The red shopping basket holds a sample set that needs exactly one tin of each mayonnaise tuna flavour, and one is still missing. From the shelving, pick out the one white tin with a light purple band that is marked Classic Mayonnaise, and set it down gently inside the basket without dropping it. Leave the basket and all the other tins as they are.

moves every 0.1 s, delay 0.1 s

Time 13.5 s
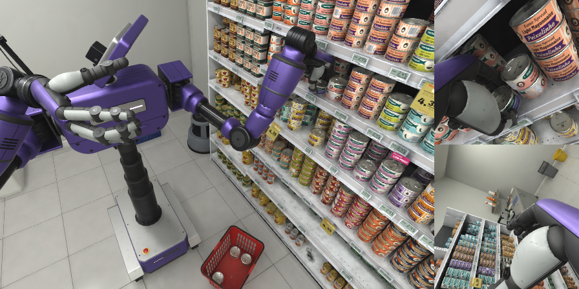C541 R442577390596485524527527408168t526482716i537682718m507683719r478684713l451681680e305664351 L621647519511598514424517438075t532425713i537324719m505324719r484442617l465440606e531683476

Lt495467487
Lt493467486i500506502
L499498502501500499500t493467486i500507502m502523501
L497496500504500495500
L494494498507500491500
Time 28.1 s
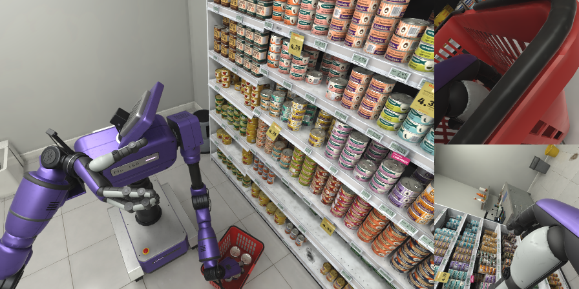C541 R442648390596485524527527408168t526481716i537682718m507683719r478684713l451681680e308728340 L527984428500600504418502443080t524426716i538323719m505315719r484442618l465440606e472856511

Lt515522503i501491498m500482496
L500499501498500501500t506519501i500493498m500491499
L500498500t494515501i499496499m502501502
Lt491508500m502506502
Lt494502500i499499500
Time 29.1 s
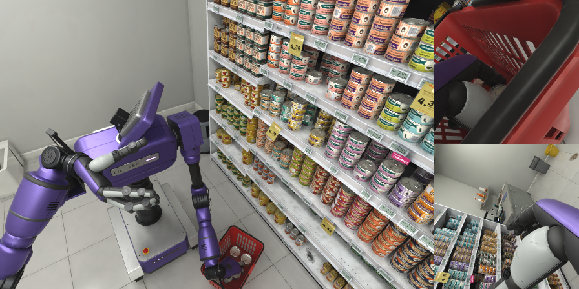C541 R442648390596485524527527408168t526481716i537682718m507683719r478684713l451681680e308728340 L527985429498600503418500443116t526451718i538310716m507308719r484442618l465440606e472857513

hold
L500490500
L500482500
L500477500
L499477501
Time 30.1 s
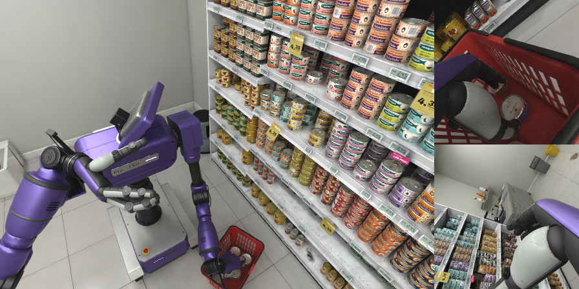C541 R442648390596485524528527408168t526481716i537682718m507683719r478684713l451681680e308729340 L527960428499600501418500443116t526451718i538310715m507308719r484442618l465440606e471860524

L500454500502500499500e508497496
L499454500504500498500e506497491
L498454500505500498500e505496487
L499454499505500496500e506495485
L499453498505500495500e504494482
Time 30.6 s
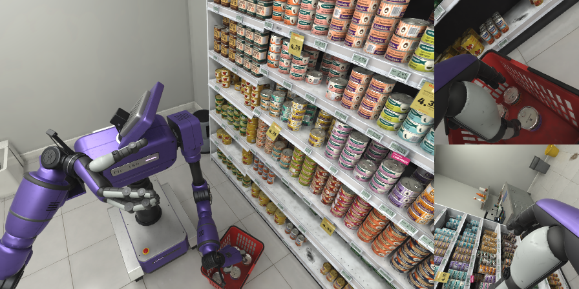C541 R442648390596485524528527408168t526481716i537682718m507683719r478684713l451681680e308729340 L527932429505600506418507444116t526451718i538310715m507308719r484442618l465440606e474860525

L498454498506500494500e483497477
L498454498506500494500e459498471
L496454499507500493500e451496469
L496453499507500491500e457493470
L496455499507499489500e465492472
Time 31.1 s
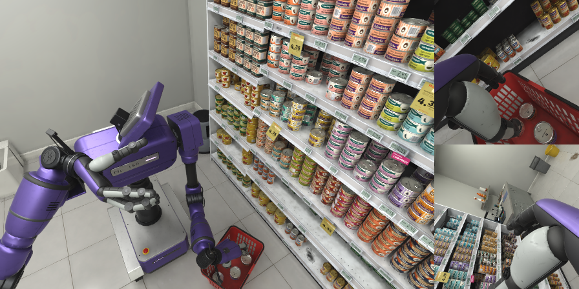C541 R442648390596485524527527408168t526481716i537682718m507683719r478684713l451681680e308729340 L527909428514598514418519446116t526451718i538310715m507308719r484442618l465440606e456859516

L496457499507499489500e472491475
L497462499506500491500e479491479
L498467499505500492500e485492482
L498476500504500493500e490494485
L498483500503500495500e494495488
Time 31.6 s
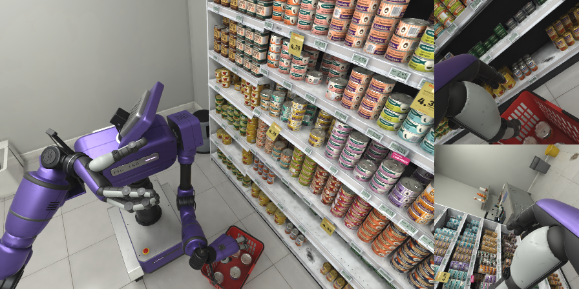C541 R442648390596485524527527408168t526481716i537682718m507683719r478684713l451681680e308728340 L527889428527593523422535448116t526451718i538310715m507308719r484442618l465440606e444856508

L499490500
hold
hold
hold
hold
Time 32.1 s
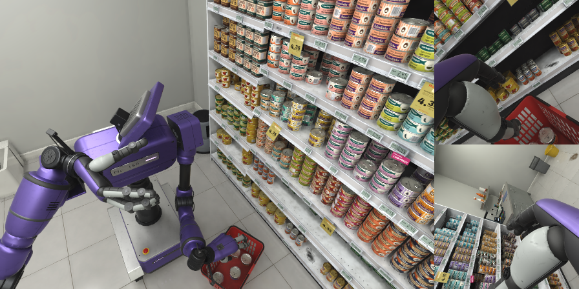C541 R442648390596485524527527408168t526481716i537682718m507683719r478684713l451681680e308728340 L527887428529593524423537449116t526451718i538310715m507308719r484442618l465440606e443856507

hold
hold
hold
hold
hold
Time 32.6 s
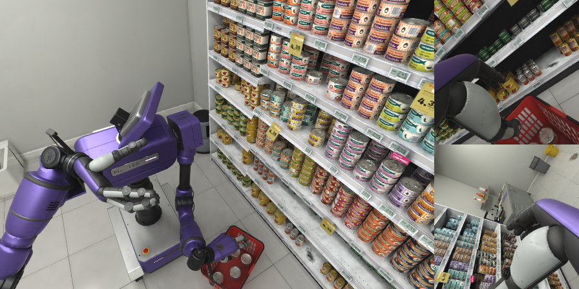C541 R442648390596485524527527408168t526481716i537682718m507683719r478684713l451681680e308728340 L527887428529593524423537449116t526451718i538310715m507308719r484442618l465440606e443856507

hold
hold
hold
hold
hold
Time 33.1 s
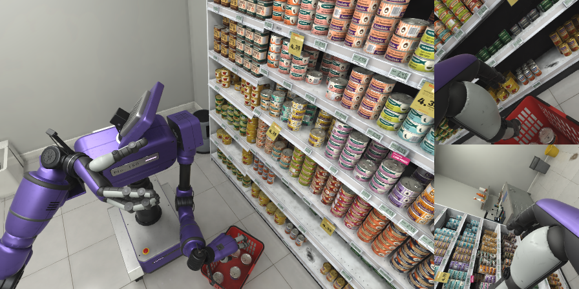C541 R442648390596485524527527408168t526481716i537682718m507683719r478684713l451681680e308728340 L527887428529593524423537449116t526451718i538310715m507308719r484442618l465440606e443856507

done
